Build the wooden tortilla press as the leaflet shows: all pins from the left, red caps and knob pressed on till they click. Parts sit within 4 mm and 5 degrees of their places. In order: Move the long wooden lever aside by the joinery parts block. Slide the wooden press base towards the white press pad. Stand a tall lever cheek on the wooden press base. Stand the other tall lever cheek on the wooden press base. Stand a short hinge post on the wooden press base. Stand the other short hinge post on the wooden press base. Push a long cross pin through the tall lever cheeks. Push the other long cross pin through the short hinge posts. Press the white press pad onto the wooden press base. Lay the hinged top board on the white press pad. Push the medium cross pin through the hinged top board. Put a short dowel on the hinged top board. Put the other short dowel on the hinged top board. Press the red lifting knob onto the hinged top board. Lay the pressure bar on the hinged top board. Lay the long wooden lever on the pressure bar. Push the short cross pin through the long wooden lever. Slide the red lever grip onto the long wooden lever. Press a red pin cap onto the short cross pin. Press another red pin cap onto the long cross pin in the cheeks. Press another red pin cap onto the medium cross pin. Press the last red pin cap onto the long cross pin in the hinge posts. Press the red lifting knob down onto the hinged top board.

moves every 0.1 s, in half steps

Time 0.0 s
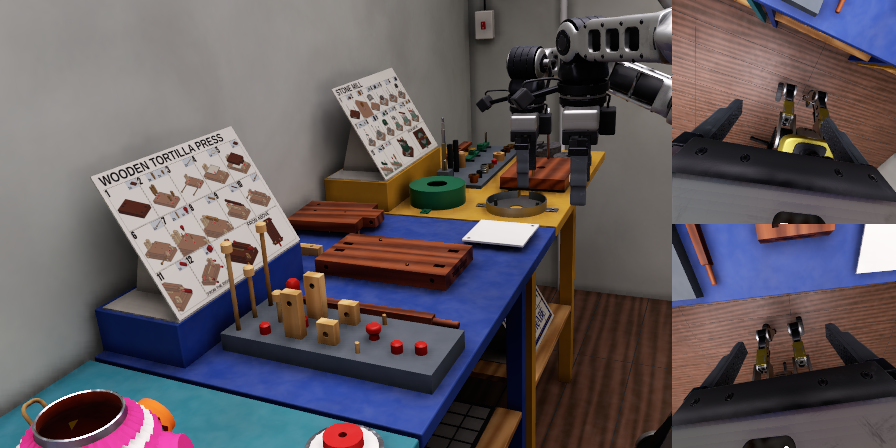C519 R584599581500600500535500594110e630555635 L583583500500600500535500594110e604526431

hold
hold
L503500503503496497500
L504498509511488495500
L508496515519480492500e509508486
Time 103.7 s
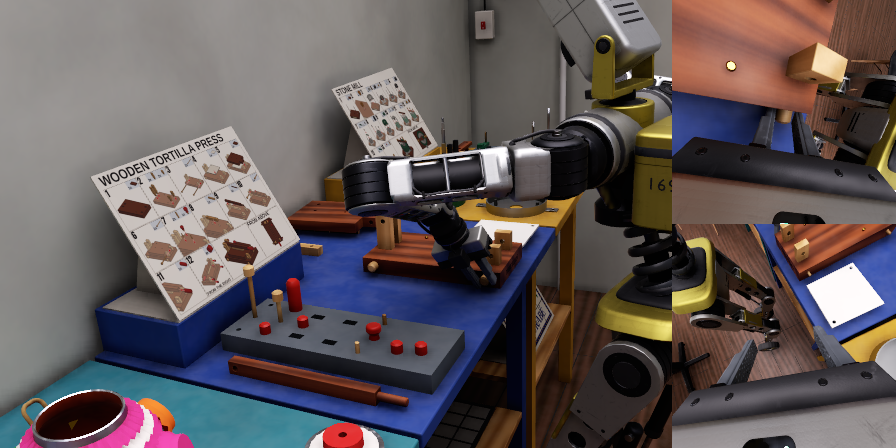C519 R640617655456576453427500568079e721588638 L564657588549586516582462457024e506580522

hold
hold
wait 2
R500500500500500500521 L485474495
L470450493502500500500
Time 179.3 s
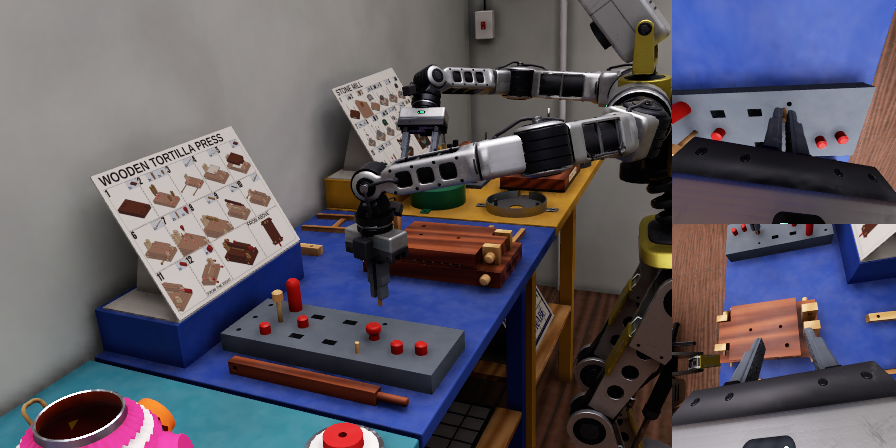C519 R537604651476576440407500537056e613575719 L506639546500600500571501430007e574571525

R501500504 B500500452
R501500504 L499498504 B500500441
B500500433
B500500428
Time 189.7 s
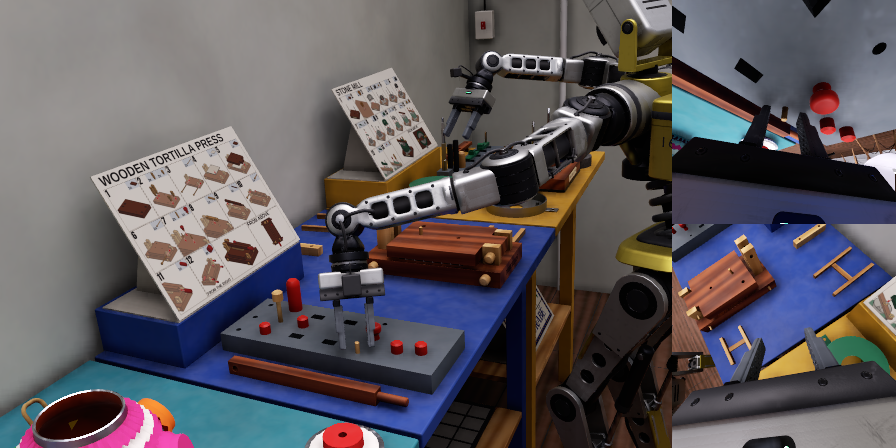C519 R568604708450576459436500577056e666575731 L495650517501591458600500503038e565585537

hold
L500500500500500500462
hold
hold
hold
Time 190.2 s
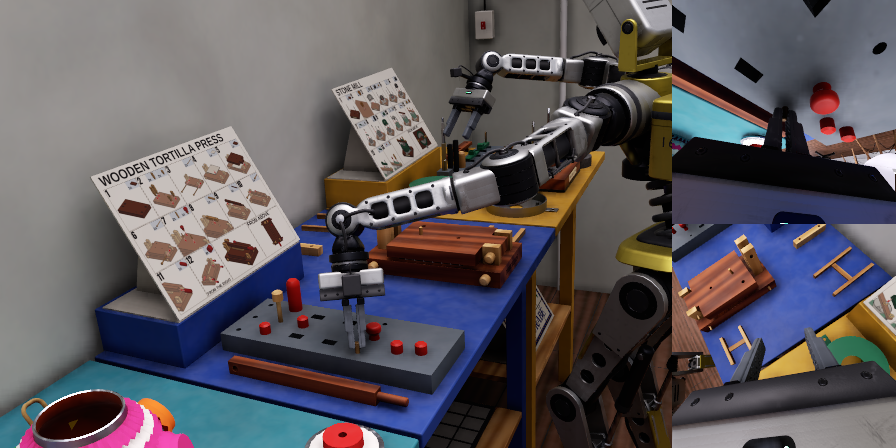C519 R568604708450576459436500577056e666575731 L495650517501591458600500503007e565585537

hold
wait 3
L500480500
L500456500
L500434500
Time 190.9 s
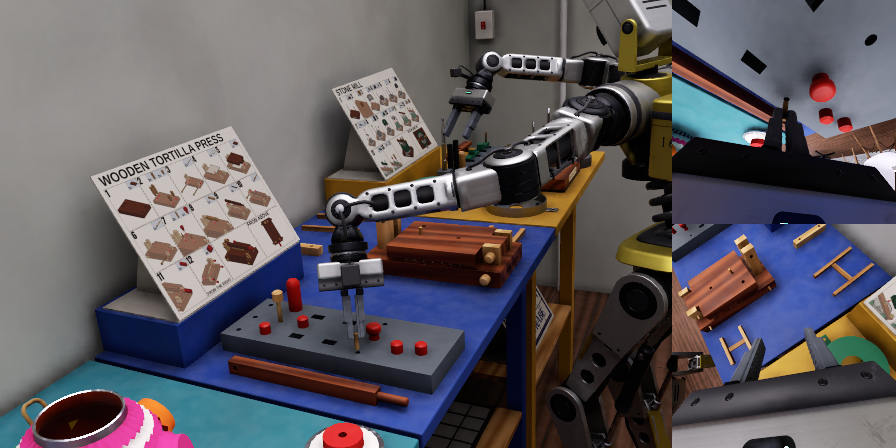C519 R568604708450576459436500577056e666575731 L495643517501591458600500503007e566585536

L503422505500498500500
L521430538505484503500e512504491
L544448574507468504500e514516490
L558472597509458504500e514510490
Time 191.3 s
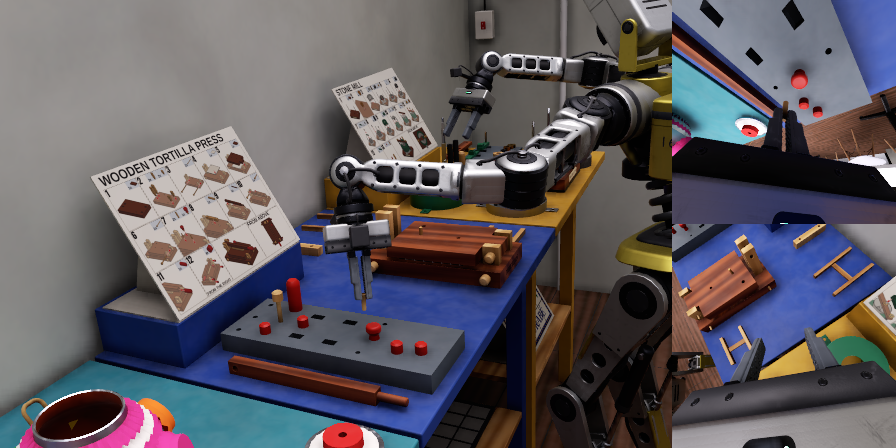C519 R568604708450576459436500577056e666574731 L501630528504592462598503518007e569586534

L562490607511454504500e508492492
L564500608511452502500e506478492
L565502610511450502500e499466496
L565502612508450500500e496464499
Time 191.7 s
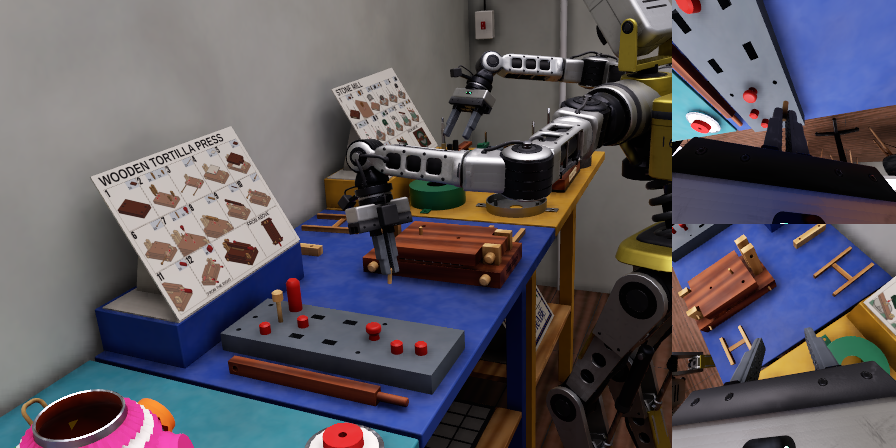C519 R568604708450576459436500577056e666574731 L515629550513595471586504551007e571582532

Re500500498 L566502614508450498500e491462506
L566502614507450496500e486476511
L565502612505450497500e481492515
L565502612503450495500
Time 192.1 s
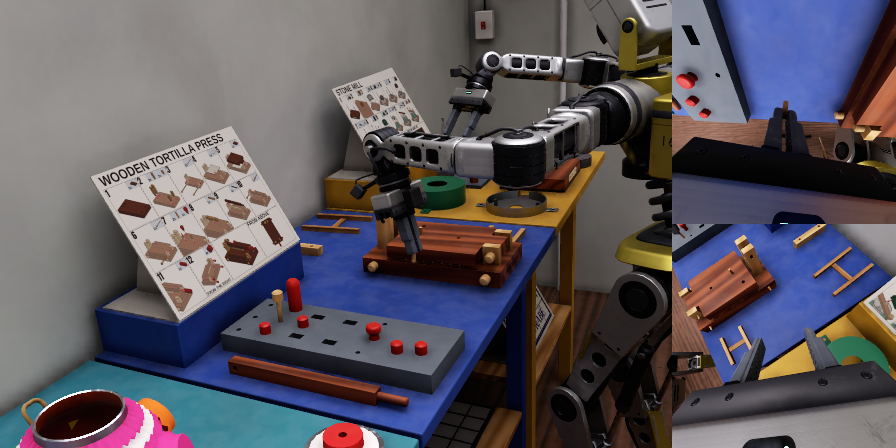C519 R568604708450576459436500577056e666574731 L528630574523595481562501578007e568577534

L565502612503450493500
L565500612502450491500
L565500612502450491500
L565500612500452490500
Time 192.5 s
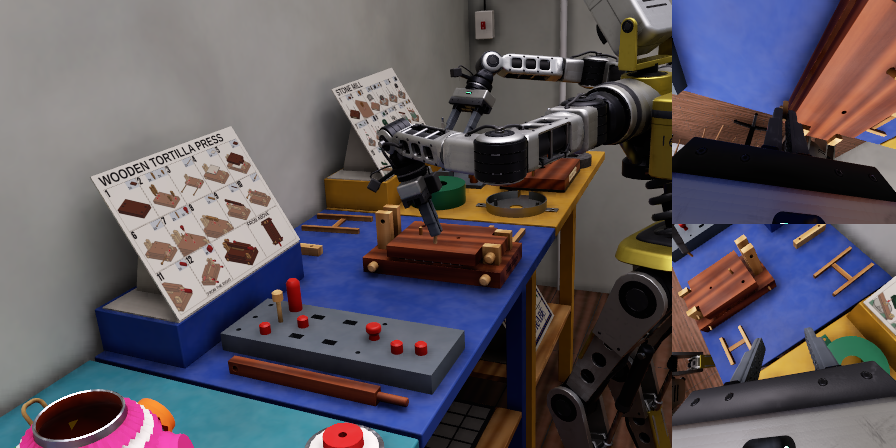C519 R568604708450576459436500577056e666574731 L542630597532594491531498595007e562577539

L565500612497452488500
L565500612497450488500
L562502605497454488500
L541520568498470490500
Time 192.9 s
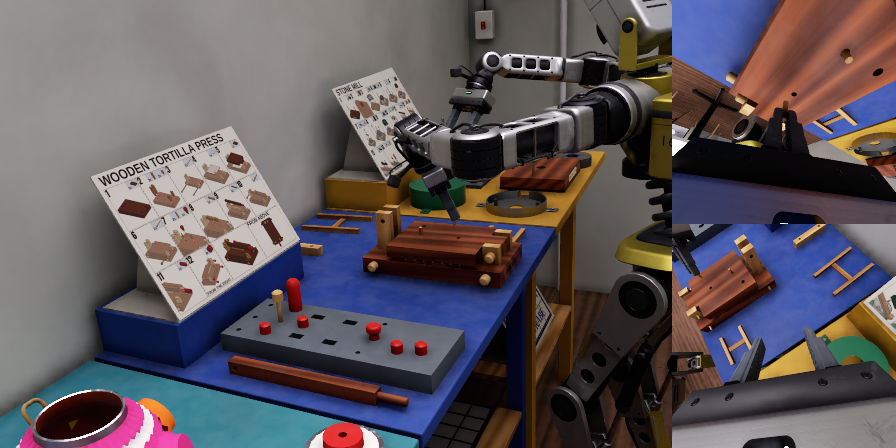C519 R568604708450576459436500577056e666574731 L555630619541591500499500600007e553577549

L519538528
L505530505
L500512500
hold
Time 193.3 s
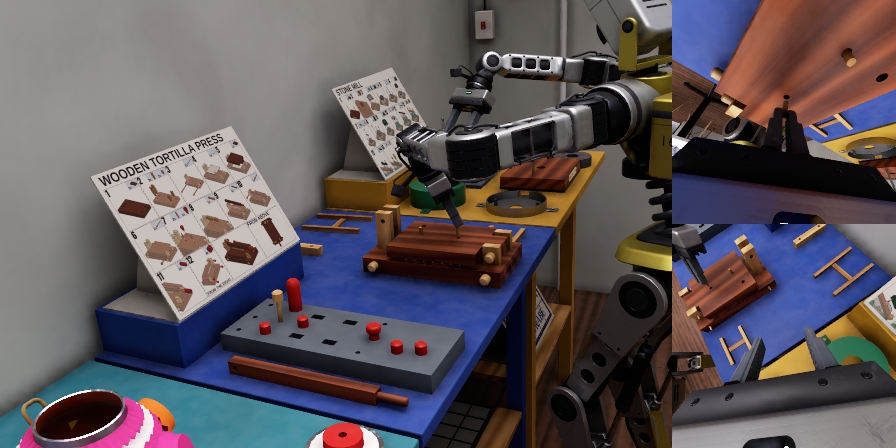C519 R568604708450576459436500577056e666574731 L556635621542591502496500600007e552578551

hold
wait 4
L500504500500498500500
L500510500
L500512500
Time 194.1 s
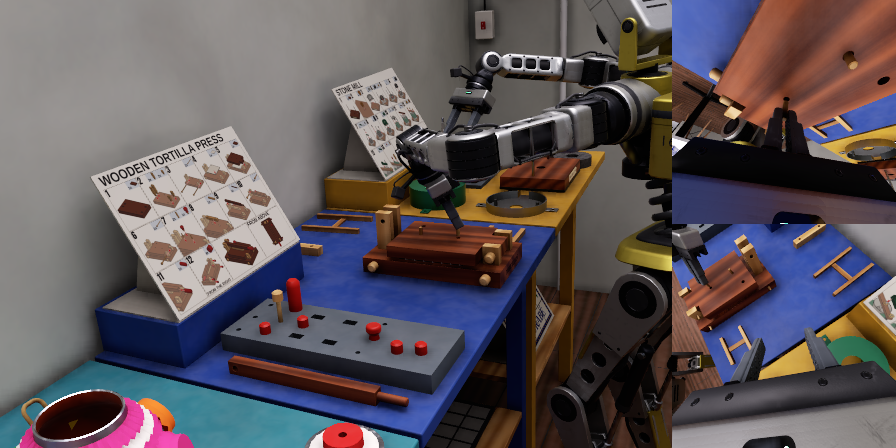C519 R568604708450576459436500577056e666574731 L556636621542591502495500600007e552578551

L500512500
L500512500
L500512500
L500510500
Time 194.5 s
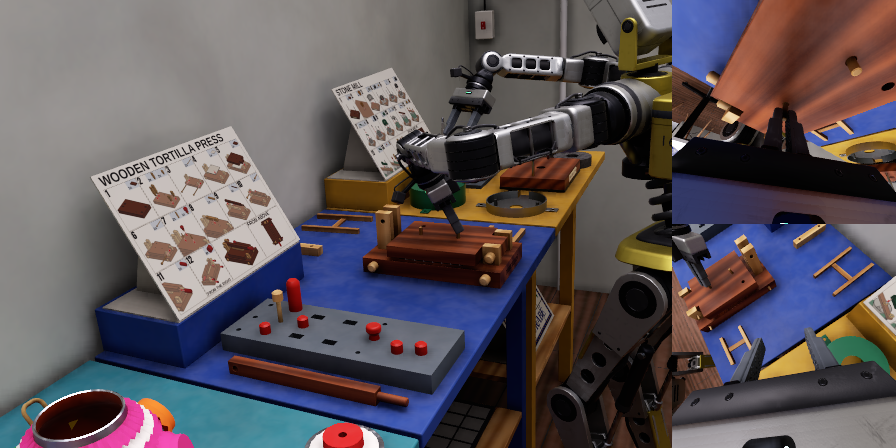C519 R568604708450576459436500577056e666574731 L556639621542591502495500600007e552578551

L500510500
L500512500
L500510500
L500506500
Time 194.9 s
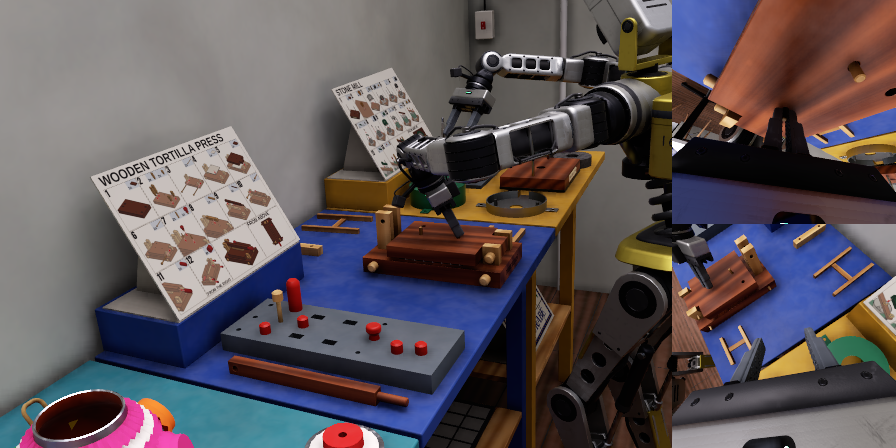C519 R568604708450576459436500577056e666574731 L556641621542591502495500600007e552579551

hold
hold
L500502500500500500513
hold
hold
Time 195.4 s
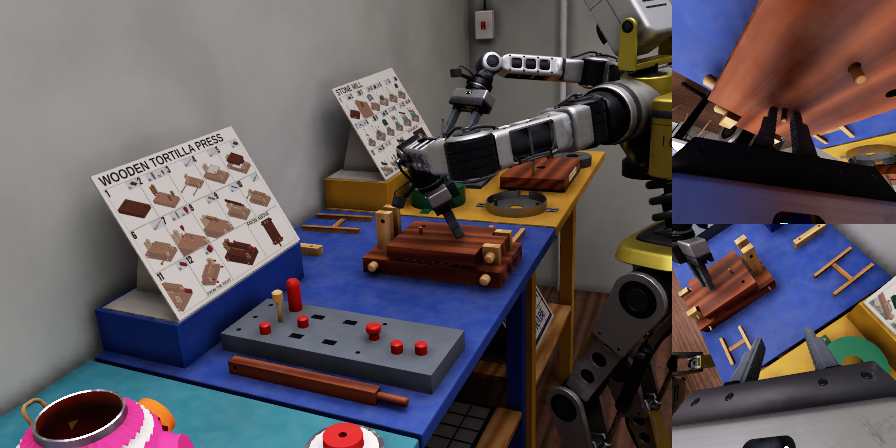C519 R568604708450576459436500577056e666574731 L556641621542591502495500600020e552579551

hold
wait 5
L494472501
L485446497
L474442475496494501500
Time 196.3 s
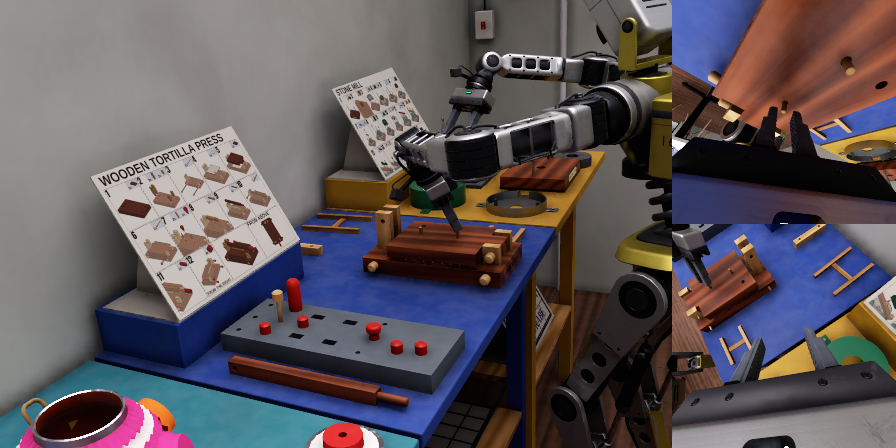C519 R568604708450576459436500577056e666574731 L555637621542591502495500600020e552578551

L465454447493486506500
L452474419490476511500e541498447
L444494400487470513500e552502441
L442504392487466513500e553502444
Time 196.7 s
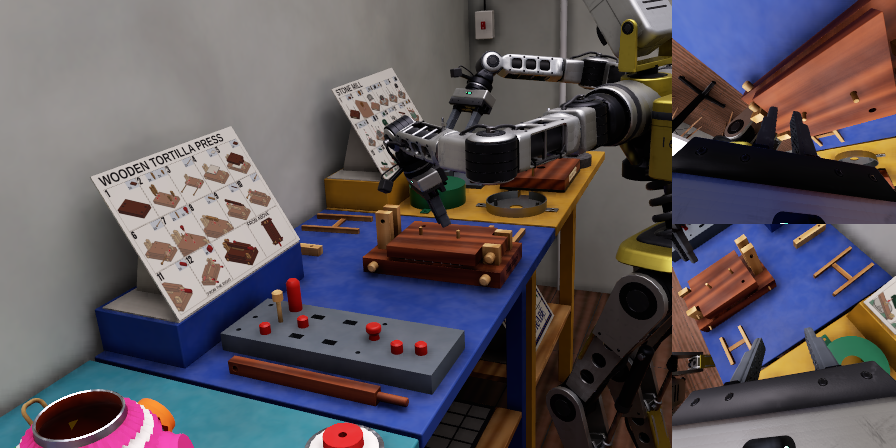C519 R568605708450576459436500577056e666575731 L546629608537593502482505598020e560577541

L442506392487466513500e553498453
L441506391489468513500e548498460
L439506391489468515500
L439506391489466515500
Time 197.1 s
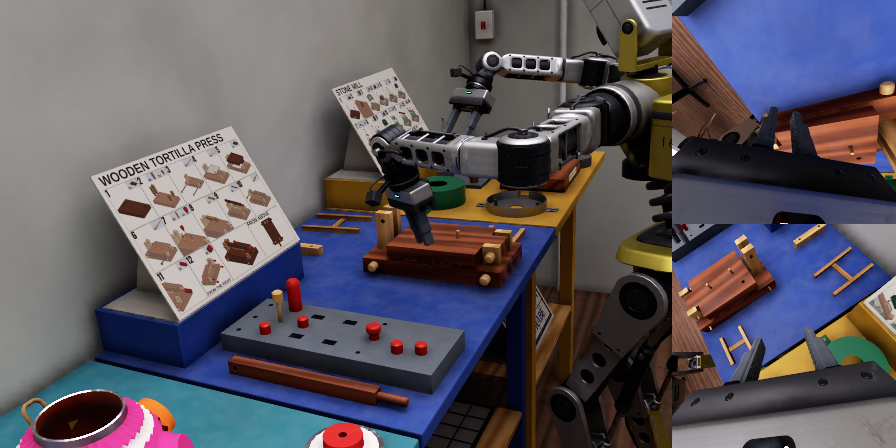C519 R568604708450576459436500577056e666575731 L532630582525597502455510589020e571577532

L439506391489466515500
L440506393492466516500e525502484
L440504393493466516500
L440504393495466515500
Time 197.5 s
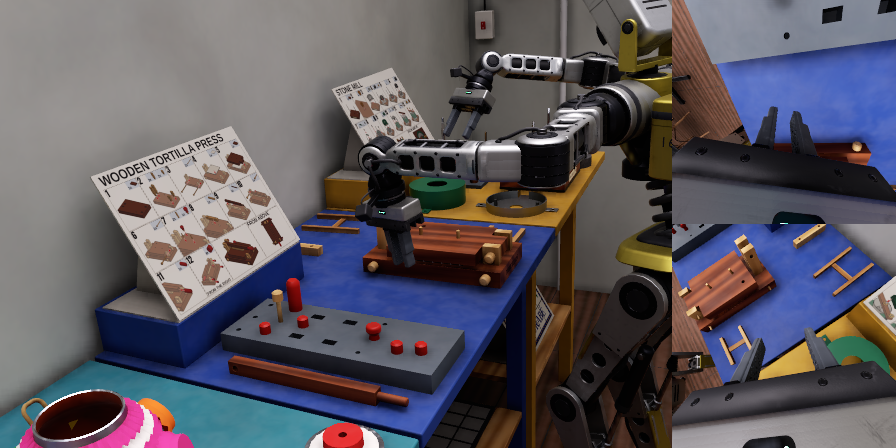C519 R568604708450576459436500577056e666575731 L519631558514599501432509573020e577577528

L439506391493464516500
L437510391495464515500
L441516399497468515500
L456528428497476513500
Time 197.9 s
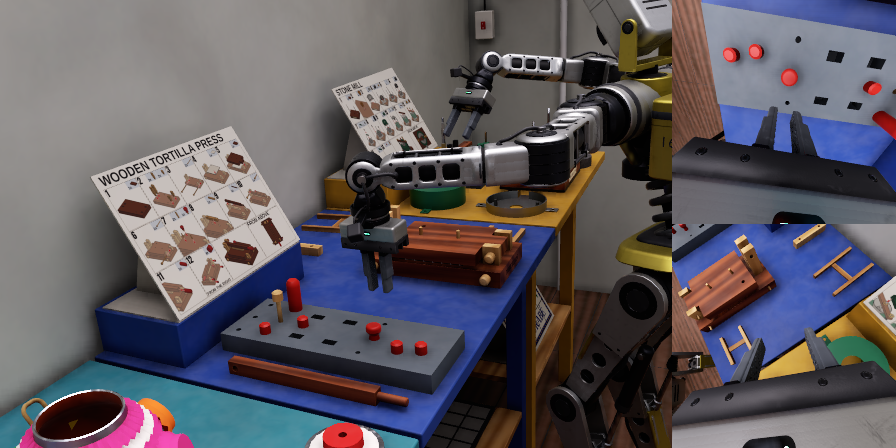C519 R568604708450576459436500577056e666575731 L506633535504600501415502553020e576576529

L474534459498486509500
L488522484
L495508497
L498500500498500500500
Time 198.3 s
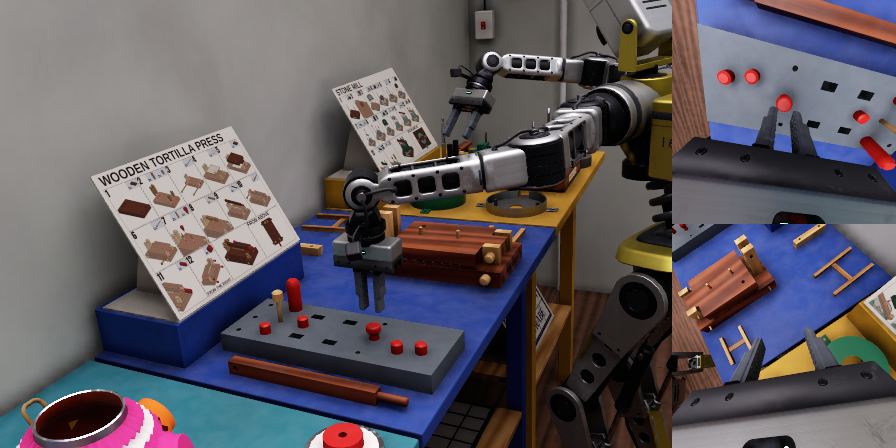C519 R568604708450576459436500577056e666575731 L503638529500600501412500547020e575577529

hold
L500500500500500500538
hold
L500500500
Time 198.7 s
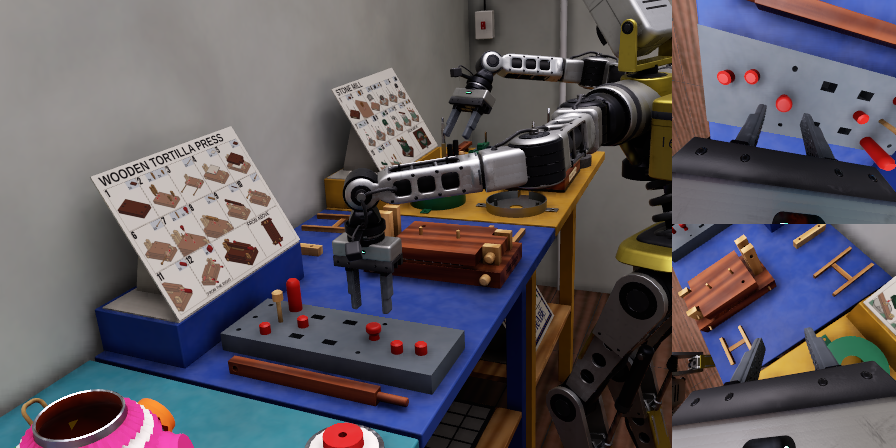C519 R568604708450576459436500577056e666575731 L503638529500600500412500547058e575577530

hold
hold
hold
L498518500
L498536500498500500500e498512500
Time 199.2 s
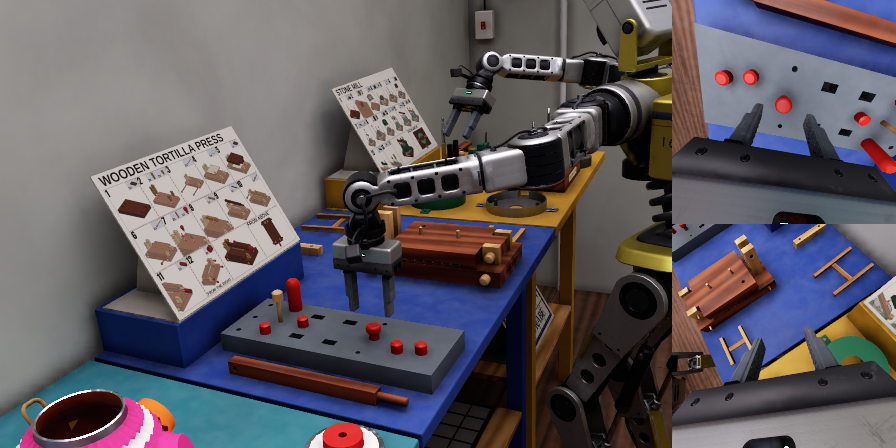C519 R568604708450576459436500577056e666575731 L503641529500600500412500547058e575577530

L500546500
L500546500
L500538500
L500526500
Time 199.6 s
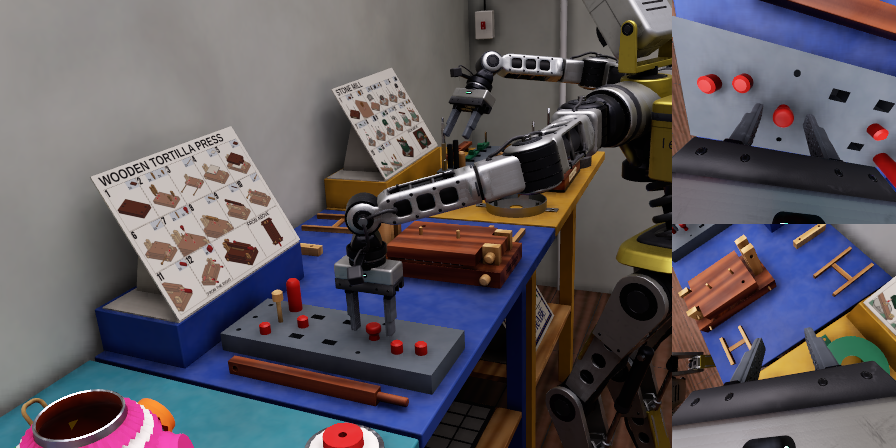C519 R568604708450576459436500577056e666575731 L503649529500600500412500547058e573579530

L500512500
L500504500
hold
hold
L500500500500500500460
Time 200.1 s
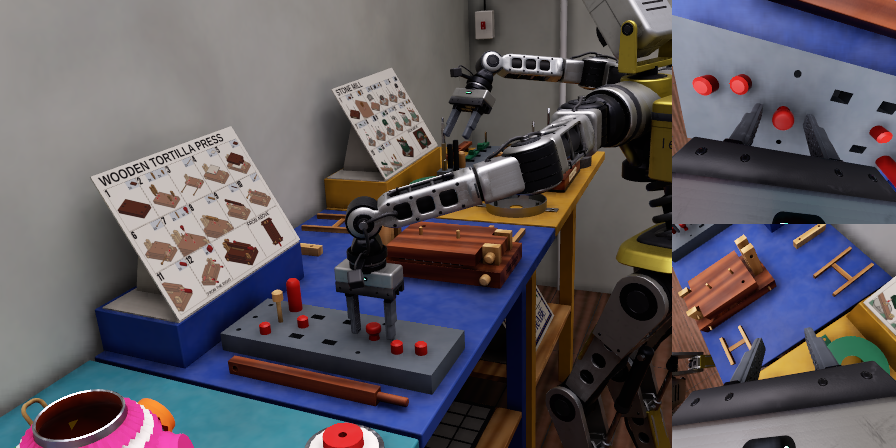C519 R568604708450576459436500577056e666575731 L503650529500600500412500547058e573579531

L500500500500500500460
L500500500500500500460
L500500500500500500490
L500500500500500500490
L500500500500500500490
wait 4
L500478500
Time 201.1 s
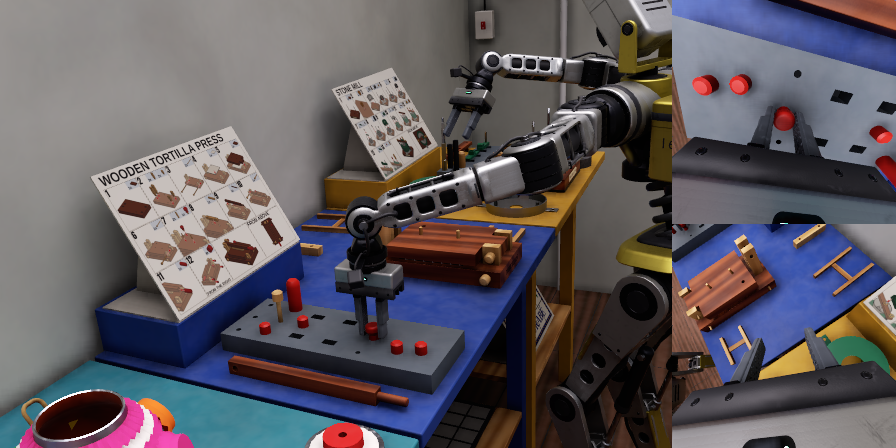C519 R568604708450576459436500577056e666575731 L503650529500600500412500547026e573579531

L501454504500504500500
L507438519500516500500
L514434542500532500500
L520438569500552500500
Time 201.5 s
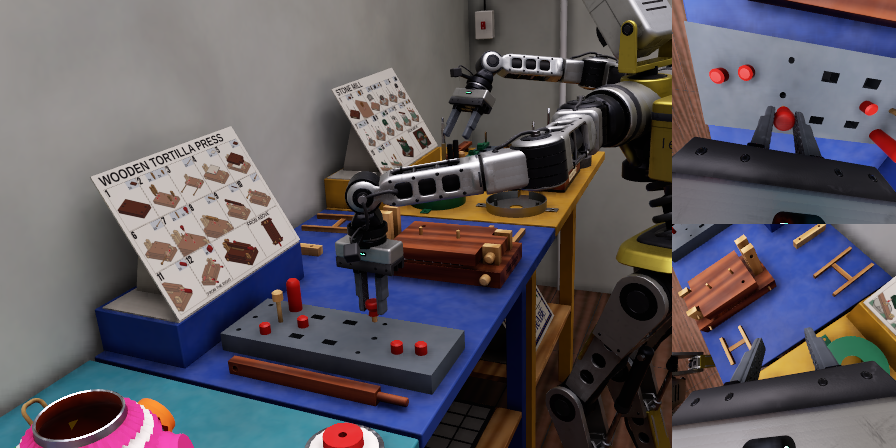C519 R568604708450576459436500577056e666575731 L504638534499600500418500558026e576577529

L528446592500568500500
L531454604500576498500e505502497
L533462607501580498500
L532472610501580498500
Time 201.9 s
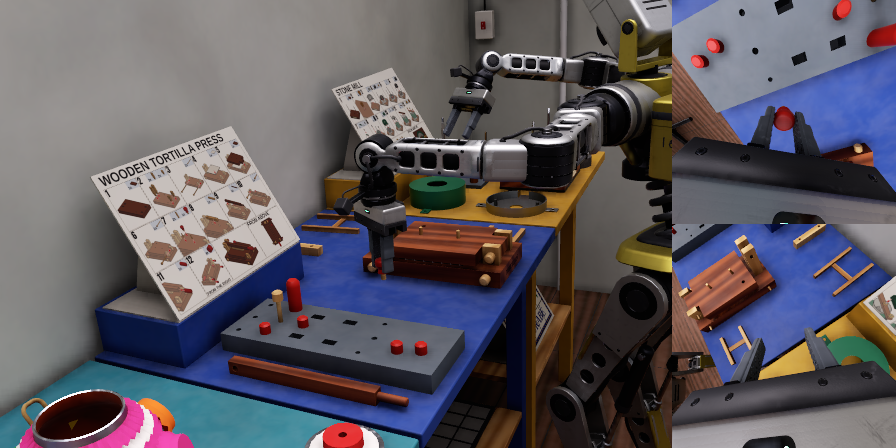C519 R568604708450576459436500577056e666575731 L511628555499600500460500592026e578577528

L533482613502580500500
L533488615502580500500
L535494613500580500500
L535498613500580498500
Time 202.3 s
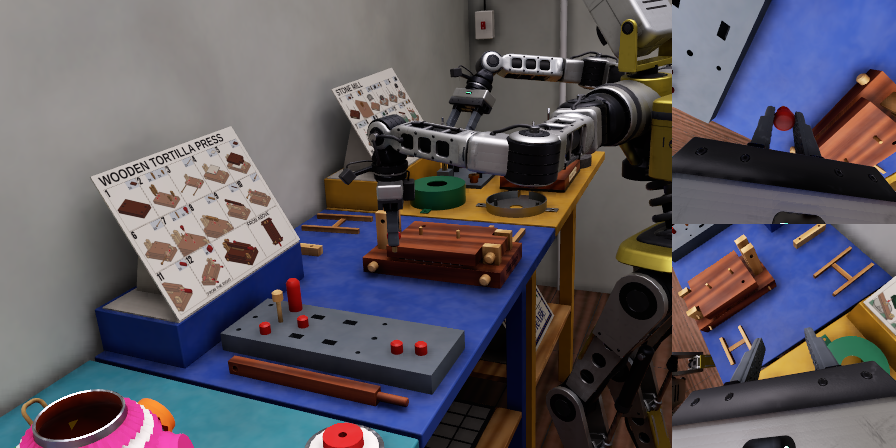C519 R568604708450576459436500577056e666575731 L517625576499600500512500599026e572576531

L533500615500578498500
L533502615502578500500
L533502613502578500500
L535504613500578500500
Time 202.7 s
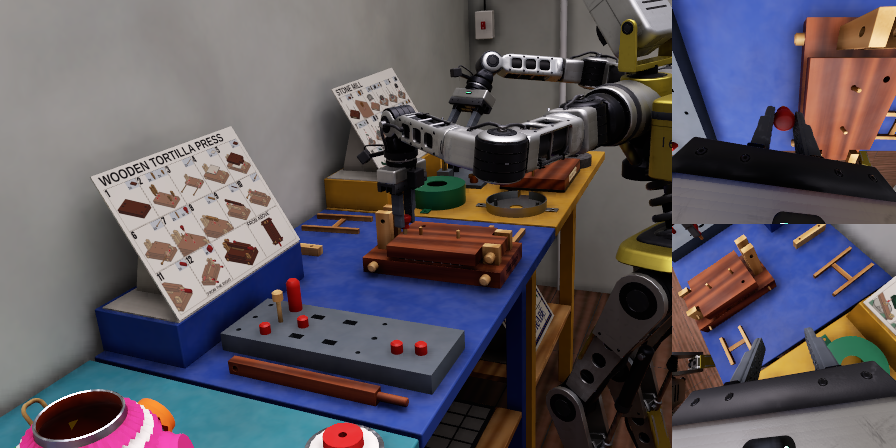C519 R568604708450576459436500577056e666575731 L525625604500600500571500571026e560577541

L535506613500578500500
L533510613502578500500
L533514613502578500500e446504585
Re500496498 L532522612500578500500e452502592
